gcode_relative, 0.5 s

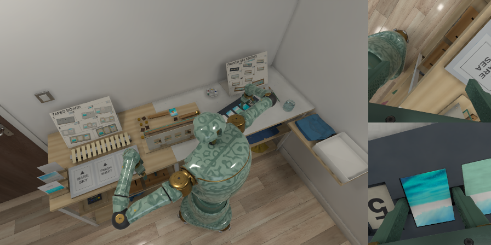R 219 -710 25, 1 0 -100, 17 98 0, 64. L 347 325 215, 1 0 -100, 100 2 1, 110. Base. Camera -178 471 1382, 40 -42 -82, -74 -68 -1

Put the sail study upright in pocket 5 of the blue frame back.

T1 G91 G1 X1.8 Y1.8 Z13.5 A0.1 B0.1 C1.0 S64.0
